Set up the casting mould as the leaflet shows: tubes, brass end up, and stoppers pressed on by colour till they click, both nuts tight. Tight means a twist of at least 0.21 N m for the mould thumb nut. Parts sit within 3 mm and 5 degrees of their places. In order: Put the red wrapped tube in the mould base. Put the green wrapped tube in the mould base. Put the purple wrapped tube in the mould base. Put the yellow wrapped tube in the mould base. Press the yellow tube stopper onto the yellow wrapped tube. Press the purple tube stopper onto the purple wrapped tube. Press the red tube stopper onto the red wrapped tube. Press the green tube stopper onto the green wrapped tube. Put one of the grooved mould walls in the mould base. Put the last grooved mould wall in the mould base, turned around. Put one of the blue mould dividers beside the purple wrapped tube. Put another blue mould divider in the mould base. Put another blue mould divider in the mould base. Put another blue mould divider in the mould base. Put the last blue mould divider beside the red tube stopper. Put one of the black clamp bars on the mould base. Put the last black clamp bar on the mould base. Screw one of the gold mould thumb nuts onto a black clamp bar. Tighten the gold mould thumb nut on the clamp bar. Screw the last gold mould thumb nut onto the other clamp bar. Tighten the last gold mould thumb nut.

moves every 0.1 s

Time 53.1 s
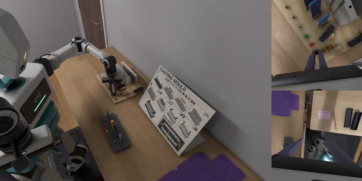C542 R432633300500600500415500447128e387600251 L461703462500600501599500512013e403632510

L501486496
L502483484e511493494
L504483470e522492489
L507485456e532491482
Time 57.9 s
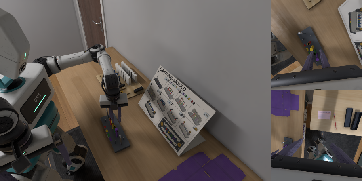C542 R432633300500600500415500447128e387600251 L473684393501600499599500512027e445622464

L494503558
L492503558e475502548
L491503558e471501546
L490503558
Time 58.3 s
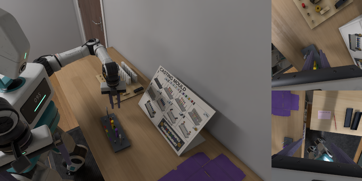C542 R432633300500600500415500447128e387600251 L469685419501600499599499512025e433623485

L489503558500500501503
L488503557
L487503557
L486503556
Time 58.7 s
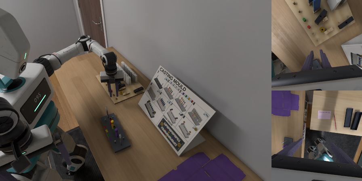C542 R432633300500600500415500447128e387600251 L464686444501600499599500512028e416627503

L484505556
L484511552
L486519544
L490522531
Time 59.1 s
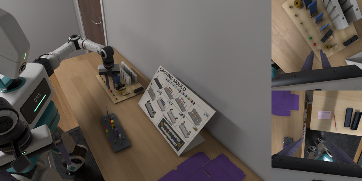C542 R432633300500600500415500447128e387600251 L457691467500600499599500512028e397630512

L495520515501500500500
L498514505
L499506501
hold
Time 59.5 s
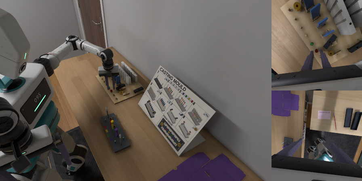C542 R432633300500600500415500447128e387600251 L455697471500600499599500512028e393632514

L500500500
hold
L500503500
L500508500501500500500
L500512500
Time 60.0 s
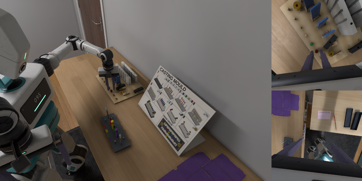C542 R432633300500600500415500447128e387600251 L455699471500600500599500512028e393632514

L500513500
L500510500500500500472
hold
L500501500
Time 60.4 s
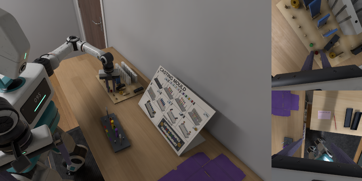C542 R432633300500600500415500447128e387600251 L455703471500600500599500512028e393633513

hold
hold
hold
L500496500
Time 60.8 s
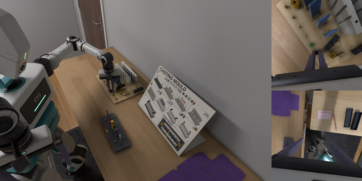C542 R432633300500600500415500447128e387600251 L455703471500600500599500512013e393633513

L501489499
L505484492
L512483479e522493492
L517485465e535491486
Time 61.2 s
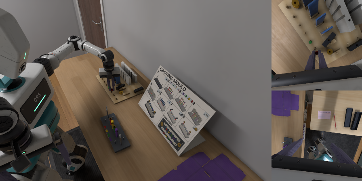C542 R432632300500600500415500447128e387599251 L458697467500600500599500512013e398631512

L521487453e543491480
L520488447
L517487444
L512487443
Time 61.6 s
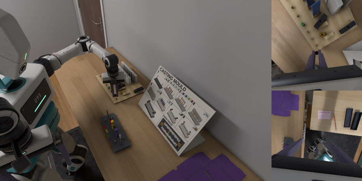C542 R432633300500600500415500447128e387600251 L466691444500600501599500512013e418627501

R500500500 L507487442
L502487442
L497488442
L493490444e526489462
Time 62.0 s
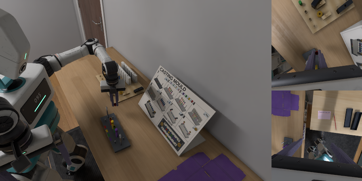C542 R432633300500600500415500447128e387600251 L468686419500600501599500512013e434624485

L490491447
L490495458
L492502473
L495505487
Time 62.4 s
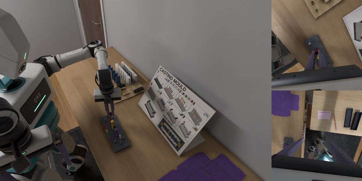C542 R432633300500600500415500447128e387600251 L464684400500600501599500512013e442621471

L498504496
L500501499
hold
hold
L500504500
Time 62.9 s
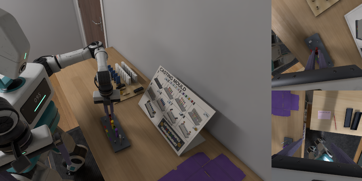C542 R432633300500600500415500447128e387600251 L463685399500600500599500512013e442622470

L500508500
L500510500
L500509500
L500508500
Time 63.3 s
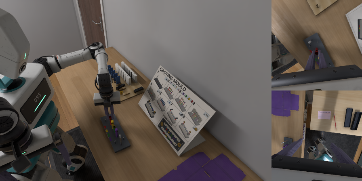C542 R432633300500600500415500447128e387600251 L463689399500600500599500512013e442623471

L500507500
L500504500
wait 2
L500501500
L500499500
hold
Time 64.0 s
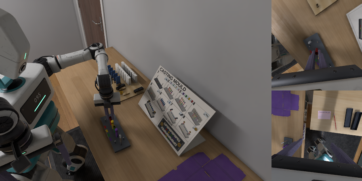C542 R432633300500600500415500447128e387600251 L463690399500600500599500512013e442624471

hold
hold
hold
L500499500500500500515
L500499500500500500509
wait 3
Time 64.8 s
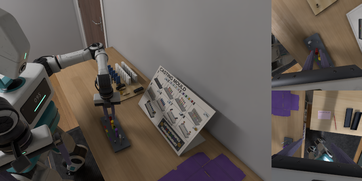C542 R432633300500600500415500447128e387600251 L463689399500600500599500512022e442624471

hold
L500496500
L500488500
L499479504
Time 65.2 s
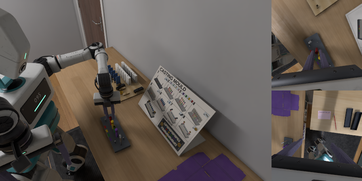C542 R432633300500600500415500447128e387600251 L464687399500600500599500512022e442623471

L498472512
L496474527500500500505
L493485543
L491497554500500500504
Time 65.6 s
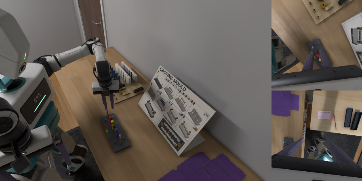C542 R432633300500600500415500447128e387600251 L462677410501600500599499512027e436619480

L491506558e465507547
L491511559e461509544
L490513559e458512540
L490514559501500501503e456512535
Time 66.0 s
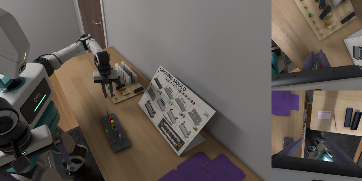C542 R432633300500600500415500447128e387600251 L457681436501600500599499512026e418624500

L491514558
L491514558500500501500
L491513559
L491515556
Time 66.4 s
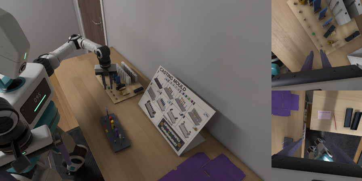C542 R432633300500600500415500447128e387600251 L453687462500600499599500512029e397629512

L491520552
L494521540
L497519522
L499514508
